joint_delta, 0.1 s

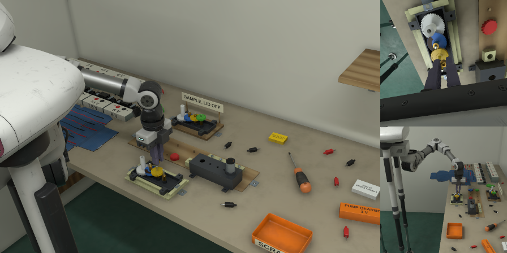R joints -57 107 101 126 82 71 32, 626 -31 86, -1 -1 -100, 99 -13 -1, 11. Torso joints 642. Camera -229 -677 892, 72 44 -55, 49 -87 -6

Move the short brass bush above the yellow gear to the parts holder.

R522489507438492509541498
